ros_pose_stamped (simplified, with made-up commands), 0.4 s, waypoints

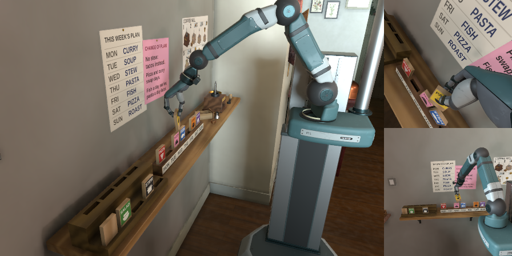R 235 -550 190, -2 10 -99, 26 -96 -11, 8, tips 16 35 124, 22 58 125, 4 58 125. Base. Camera 1286 -102 607, -87 -31 -39, -34 94 0
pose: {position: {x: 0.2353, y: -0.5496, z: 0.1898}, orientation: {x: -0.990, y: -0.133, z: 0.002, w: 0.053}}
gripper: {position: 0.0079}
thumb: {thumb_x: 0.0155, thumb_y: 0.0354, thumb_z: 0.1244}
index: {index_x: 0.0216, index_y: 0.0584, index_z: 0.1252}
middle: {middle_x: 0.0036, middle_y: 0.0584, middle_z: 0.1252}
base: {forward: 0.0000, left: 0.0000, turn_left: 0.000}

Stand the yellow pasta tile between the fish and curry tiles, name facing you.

pose: {position: {x: 0.2358, y: -0.5497, z: 0.1896}, orientation: {x: -0.990, y: -0.132, z: 0.003, w: 0.053}}
gripper: {position: 0.0000}
thumb: {thumb_x: 0.0163, thumb_y: 0.0433, thumb_z: 0.1222}
index: {index_x: 0.0212, index_y: 0.0535, index_z: 0.1236}
middle: {middle_x: 0.0039, middle_y: 0.0559, middle_z: 0.1241}
base: {forward: -0.0946, left: -0.0001, turn_left: 0.001}
